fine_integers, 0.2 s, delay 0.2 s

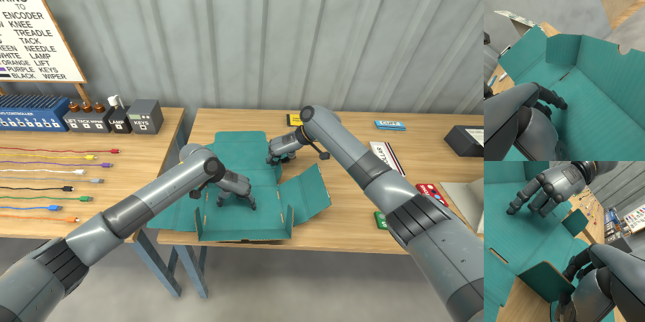R 679 -125 49, 20 6 -98, -2 100 6, 0, tips 18 36 108, 24 51 109, 6 44 67, -13 41 59. L 531 12 16, 1 -2 -100, 1 100 -2, 64, tips 17 10 122, 28 -98 125, 6 -44 75, -13 -40 67. Base. Head 0 46. Camera 129 0 626, 70 0 -72, 0 -100 0
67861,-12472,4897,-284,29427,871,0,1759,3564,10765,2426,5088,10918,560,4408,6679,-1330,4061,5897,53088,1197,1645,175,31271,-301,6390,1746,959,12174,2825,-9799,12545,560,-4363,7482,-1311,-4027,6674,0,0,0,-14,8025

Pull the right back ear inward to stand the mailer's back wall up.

66598,-11708,5915,-431,28882,780,0,2059,5243,9828,2328,3404,9584,560,4511,6332,-1327,4153,5730,52860,1576,631,245,31331,9,4858,1772,793,12214,2776,-9000,12715,560,-4378,7473,-1313,-4027,6681,1,0,-6,-19,8022
